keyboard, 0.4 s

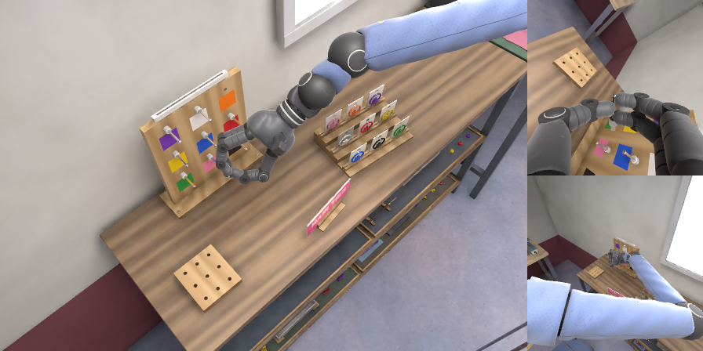R -120 829 557, -74 58 -35, -67 -70 24, 0, tips 0 -11 159, 15 9 160, -15 9 160. Base. Camera 1069, -4 83 55, 100 5 0

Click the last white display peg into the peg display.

> d30 r33 w64 i18 q18 l8
